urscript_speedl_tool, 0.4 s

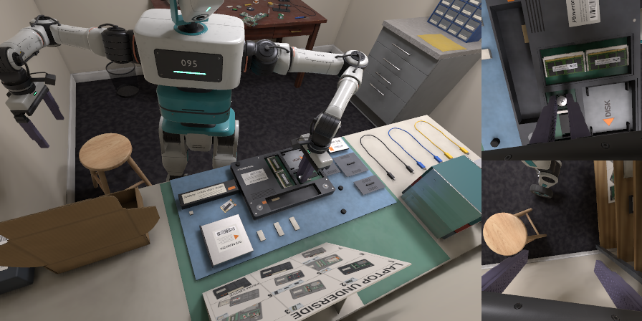R -600 654 618, 0 100 0, 10 0 -100, 128. L 299 726 530, 0 100 0, -37 0 93, 19. Base. Camera 1631, 7 77 63, 100 -9 0

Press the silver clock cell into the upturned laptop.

speedl(in_tool([0.000, 0.000, 0.000, 0.00, 0.00, 0.00]), a=5) # right
rq_move(0) # right
speedl(in_tool([0.000, 0.000, -0.006, 0.00, 0.00, 0.00]), a=5) # left
rq_move(188) # left
set_base([0.000, 0.000, 0.000])
